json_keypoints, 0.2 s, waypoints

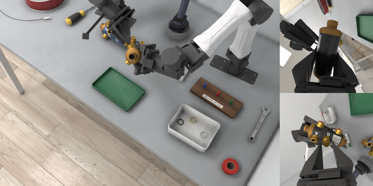R 335 -67 1005, 14 90 -41, -23 -37 -90, 32. L 341 -25 980, 1 -99 -15, 66 12 -74, 52. Camera 940 320 1836, -46 -25 -85, -50 86 2
{"right": {"points": [318.6, -175.0, 1054.4, 341.1, -57.1, 1028.6, 329.3, -76.6, 981.8]}, "left": {"points": [340.4, 93.8, 998.4, 365.2, -20.6, 953.5, 317.4, -29.1, 1007.3]}}

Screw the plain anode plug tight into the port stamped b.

{"right": {"points": [318.5, -175.0, 1055.6, 340.9, -57.0, 1030.2, 329.8, -76.5, 983.2]}, "left": {"points": [340.5, 93.9, 998.4, 362.1, -21.0, 957.3, 321.0, -28.4, 1003.6]}}
